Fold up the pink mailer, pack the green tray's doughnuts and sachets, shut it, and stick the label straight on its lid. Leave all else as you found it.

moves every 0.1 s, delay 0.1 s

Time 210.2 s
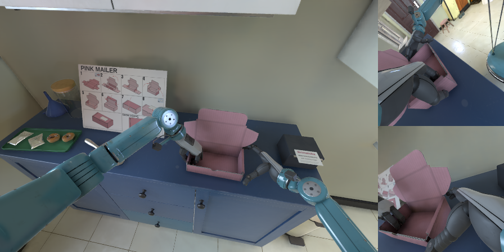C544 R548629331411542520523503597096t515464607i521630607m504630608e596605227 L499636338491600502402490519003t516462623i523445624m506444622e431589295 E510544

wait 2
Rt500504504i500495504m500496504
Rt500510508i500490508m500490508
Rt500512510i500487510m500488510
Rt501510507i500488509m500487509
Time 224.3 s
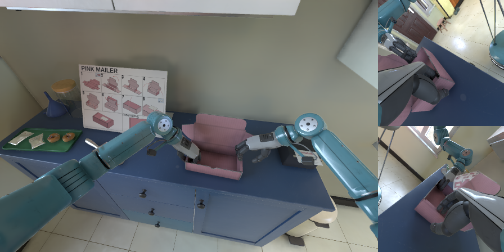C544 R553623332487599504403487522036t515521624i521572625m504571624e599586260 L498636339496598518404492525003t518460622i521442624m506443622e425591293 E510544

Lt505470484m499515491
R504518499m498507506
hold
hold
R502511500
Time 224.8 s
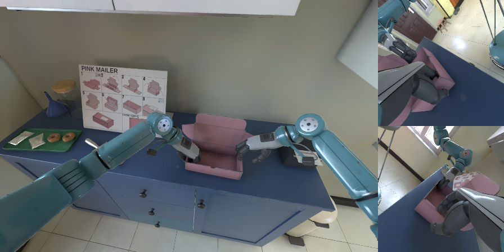C544 R554623332487599505403486522036t515521624i521573625m504572625e599586260 L498636339496598518404492525003t518460622i521442624m506443622e425591293 E510544

R501504500m498508505
R502500500
R503497500
R502497500
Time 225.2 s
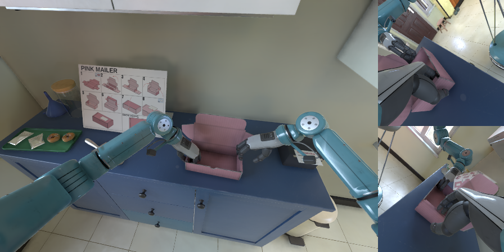C544 R554622331489599503403489522039t515521624i521573625m503577629e600585260 L498636338496598517404492525003t518461622i521442624m506443621e425591292 E510544

Rm501496497
Rm502494496 Lt504471485
hold
R497499501501501501500t501502500i500497500m501493498
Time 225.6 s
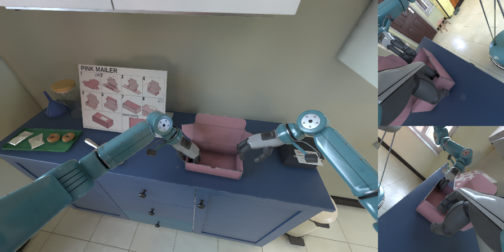C544 R554621331490599502403490522037t515521624i521573625m504574626e600585260 L498636338496598517404492525003t518461622i521442624m506443621e425591292 E510544

R481494508504503502500t501504500i500495500 L500504500501500500500
R463489514507505504500i500495500m500495500
R453491518509506504500t500503500i500495500m500495500 L499504500502500499500
R451496520509506504500t500503500i500496500
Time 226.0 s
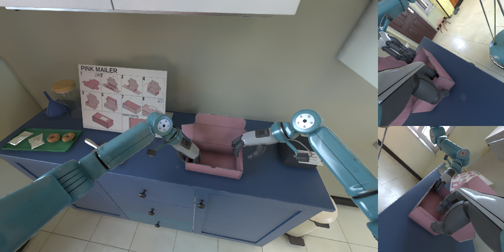C544 R541618336486598512405483527027t515525624i521567625m504567625e595587262 L498636338497598519404492525003t518461622i521442624m506443621e424591291 E510544

R451500520509506504500t500503500 L499503500502499500500
R450502519507505504500t500503500 L499503500502499500500
R449504516505503503500i500497500m500499500
R450506513t501512497i500491498m500496499
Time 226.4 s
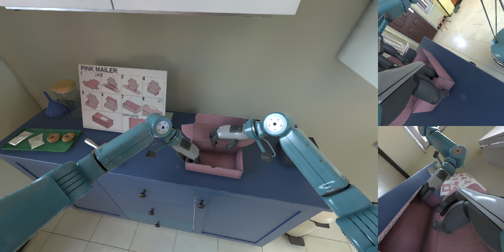C544 R522618344483596522408476532022t515527624i521564625m504564625e582590267 L498636338497598521403492525003t518460622i521442624m506443622e423592291 E510544

R456508510t500501500i500499500m500499500
R465509508i500503500m500501500
R480506504t499496502
R494503501 Lt503471485
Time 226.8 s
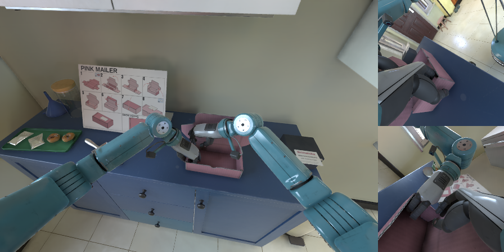C544 R505621348482596523408475532018t515530624i521563625m504563625e572590271 L498636338497598521403492524003t518460622i521442624m506443621e424592291 E510544

hold
hold
R500502501498495499500
R501505502497491498500 L500504500
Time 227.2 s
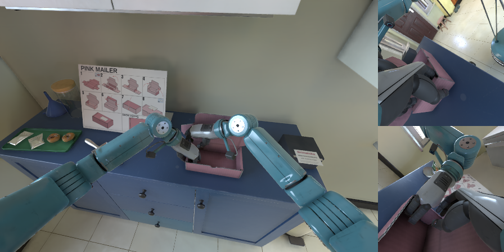C544 R505621348482596523408476531020t515529625i521564625m504564625e571589272 L498636338497598521403492524003t518460622i521442624m506443621e423592291 E510544

R501506502
R501507501
R501509500 L500505500
R501512500 L500506500
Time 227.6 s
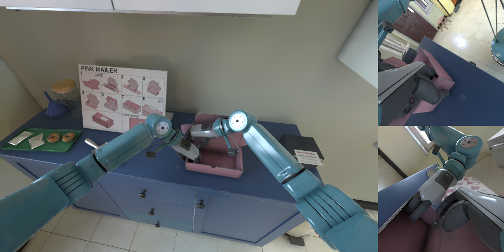C544 R505623349481596520406477525020t515529625i521564625m504564625e570588274 L498636338497598521403492524003t518460622i521442624m506443621e424592291 E510544

R501513500 L500507500
R502514500499500498500
R502515499m500503502
R502516499i500499501
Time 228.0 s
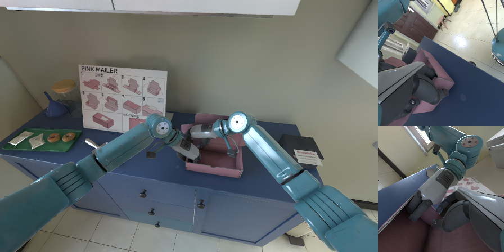C544 R505623349481596521406476524019t515529625i521565625m504562623e570588274 L498636339498598522403492524003t518461622i521442624m506443621e424592291 E510544

Rm499504503 L500507501t502471485m499515490
Ri500498501
Rm499505503
Rm500505503
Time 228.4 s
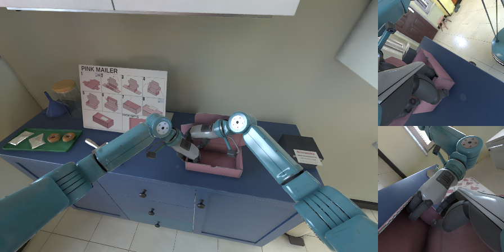C544 R505623349480596521406475524019t515529625i521565626m504562624e570589274 L498636339498598522403492524003t518461623i521443624m508443621e424592291 E510544

Rm500506504 Lt501474488i499512496m497514491
Lt500481492i499508497m497512493
R502517500i501498499m500507503 Lt500487495i500504498m499507496
Rm500507503 Lt500490496i500502499m501504498
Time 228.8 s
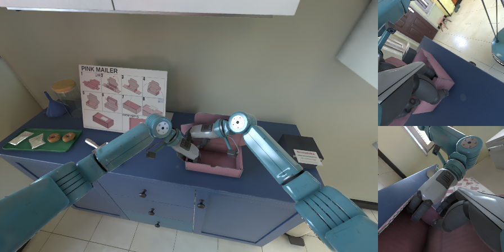C544 R505623349480596521406475524019t515529625i521565626m504562625e570589274 L498636339498598521403492524003t517461623i521443624m503444621e424592291 E510544

Ri501497499 Lt499492497i500501500m500502499
Rm499508504 Lt499494499i500500501m500502500
Ri500496499 Lt499495499i500499501m500501500
Rm499509504 Lt499496499m500501500
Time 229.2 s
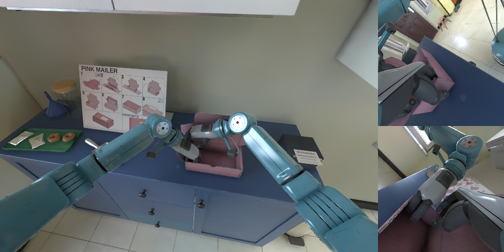C544 R505623349480596521406475524020t515529625i521566626m504562625e570589274 L498636339498598522403492524005t516463623i521442624m504443622e424592291 E510544

Ri500495499
Rm500510504 Li500498500m500500501
Ri500494499 Li500499500m500501500
R501509499495499494500m500511504 Lt499495499i500499501
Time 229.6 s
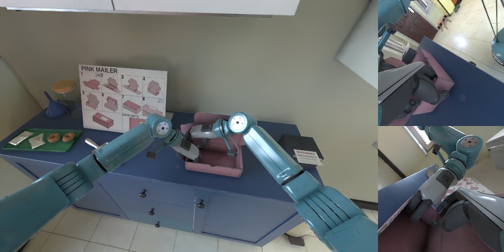C544 R505623349480596521406475524020t515529625i521567625m504562625e570589274 L498636339498598522403492524006t516463623i521442623m504442623e424592291 E510544

R500502499493499489500i500493499
R499498500494499490500i500492499
R501497499i500491498
Ri499490498m500510503
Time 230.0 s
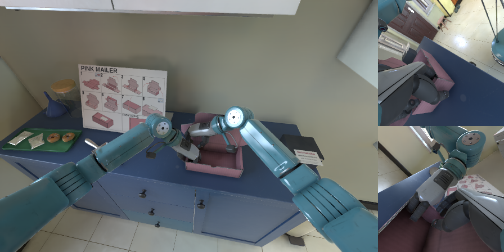C544 R505622349490598515404486525022t515529625i522567626m504565626e568584277 L498636338498598521403493524005t516463623i521442624m504443623e424592291 E510544

R502504500m500501500
R500507501i500501500m500493497
R500509501i500505501m500492497
R501511500i500506501m500492497
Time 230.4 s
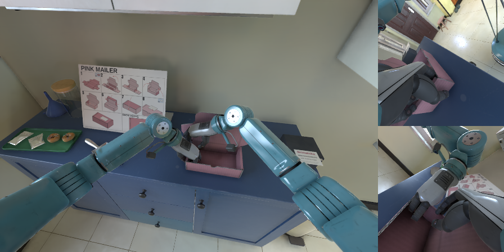C544 R505623349490598515404486524020t515529625i521558624m504571627e568585277 L498636338498598521403492524005t516463623i521442624m504442623e424592291 E510544

R502513500i500507501m500491497 L499507501
R502515500i501508502m500490498
R503516500i501510502m501489497
R503517500i501512503m501489497
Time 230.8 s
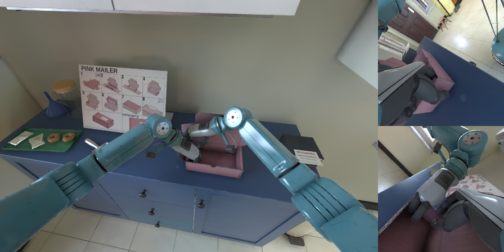C544 R505623349488598516404485524019t515529625i521557623m504569626e568585277 L498636339498598522403492524005t516463623i521442624m504442623e424592291 E510544

Ri501513504m501488497
Ri501515504m500488497
Ri501517505m500487497
Ri501518504m500486496 Lt499496499m500501500
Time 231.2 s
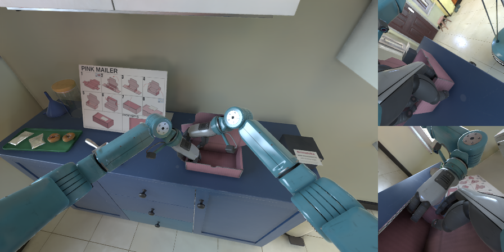C544 R505623349488598516404484524019t515529625i521557623m504569626e568585277 L498636339498598522403492524005t516463623i521442624m504442623e424592291 E510544

R504516500i501520504m501485496 L499506501t499498499
R503515500i501521504m501483495 L499504501t500501500i500499500m500499500
R503512500i501522504m501482495 L499503501t500501500
R503508500i501523504 L499501501t500502500i500498500m500498500
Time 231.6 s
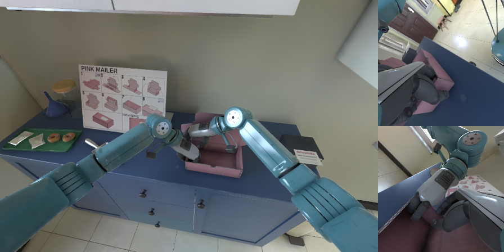C544 R505623349488598516404484523020t515529625i521558623m504570626e568585277 L498636338498598522403492524007t516464624i521442624m504442623e423592291 E510544

R502503500i501524504m501480494 L500500501t500502500i500496501m500497500
R501499500i501524504m500480493 L501499501t500504500i500494501m500495500
R502495499i501524504m500480492 Lt500512500i500485501m500489501
R504492499i501524503m501479491 Lt500514500i501483501m500490502
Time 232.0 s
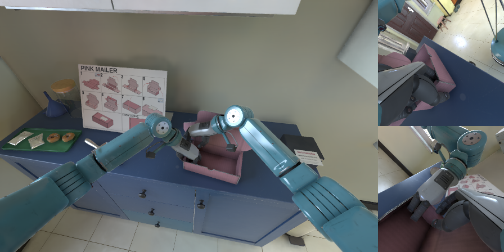C544 R505622348490598515404486524020t515529625i521564626m504564626e568584276 L498636338497598521403492524017t515470624i520439624m504437623e423592291 E510544

R503494500i501509500m500501499 Lt500511500i501482501
Ri500487498m500512504 Lt500503500i501491501m500497501
R500500500i499482498m499514505 Li500494501
Ri499485498 Lt500498500i500497501
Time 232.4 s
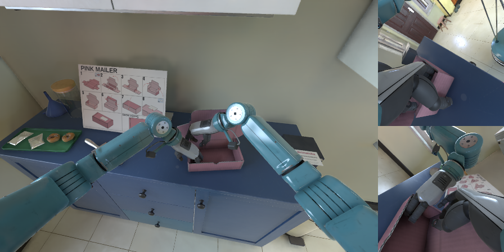C544 R507620348490598514404487525022t515529625i522571627m504560624e569584277 L498635338497598521403492524040t516480624i521423625m504428625e423592291 E510544

Li500498500m500499500
R500500500m500502500 Li500497500
R511498498499499500500t500494499i500505499m500507500 Lt499499500i500504500
R527495494499496500500t500492499i500508499m500508500
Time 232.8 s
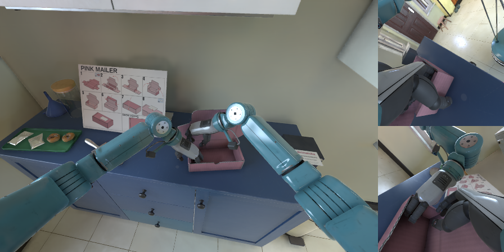C544 R507620348490599514404487524020t515529625i521565626m504565625e570584276 L498635338498598521403492524039t516479624i521422625m504428625e423592291 E510544

R538496493498494500500t500493500i500507500 L501497501497495501500m500501500
R540499494497492500500 L501490504493489501500i500501500
R540500495497491500500 L502482507490485501500t501492499i500504500m500503500
R540500495496491499500 L502478509489483502500t502483496i500509498m500506498
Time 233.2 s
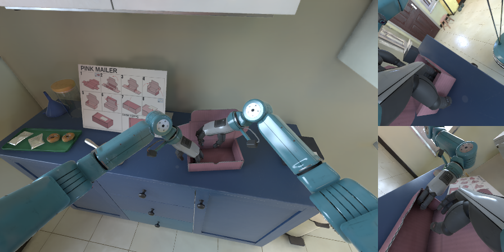C544 R522618345489599510402488515036t515521625i521572625m504572625e579583275 L498632339495599514401493515036t515478624i521426625m504428625e425590292 E510544

R540500495496492499500 L502474508491485501500t500501500i500502500m500499500
R540500495497491499500 L501471507493489500500
R540501494497491499500 L496477505496493496500t499510502
R539503493496491499500 L490488502499497490500
